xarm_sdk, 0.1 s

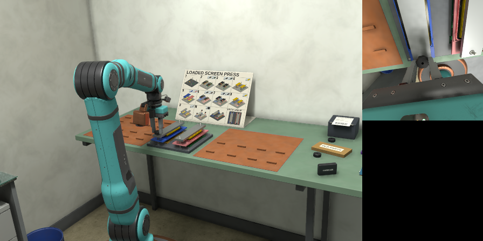R 497 -7 80, 0 0 -100, -28 -96 0, 30. Base. Camera -1101 -532 683, 92 23 -32, 22 -97 -7
arm.set_servo_cartesian([496.5, -7.4, 79.5, -180.0, 0.1, -16.2])
arm.set_gripper_position(228)
base.move(0.0, 0.0, 0.0)

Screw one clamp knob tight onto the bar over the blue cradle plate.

arm.set_servo_cartesian([496.6, -7.8, 78.5, -180.0, 0.2, -45.9])
arm.set_gripper_position(190)
base.move(-0.1, 0.0, 0.0)
